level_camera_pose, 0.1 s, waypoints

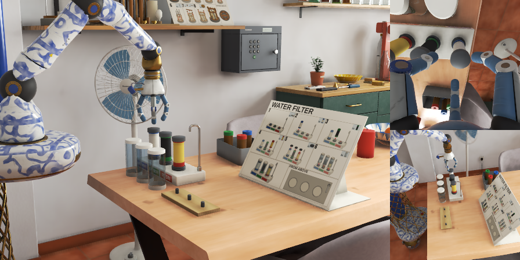R -156 325 1793, 1 100 0, -12 0 99, 66, tips 0 -41 146, 35 20 146, -35 20 146. Base. Camera 519, 0 20 98, 100 0 0
R461581698501600500488500599066t500500500i500500500m500500500 B500500500

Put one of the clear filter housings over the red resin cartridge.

R463581682501600500489501599070t500499500i501501500m498501500
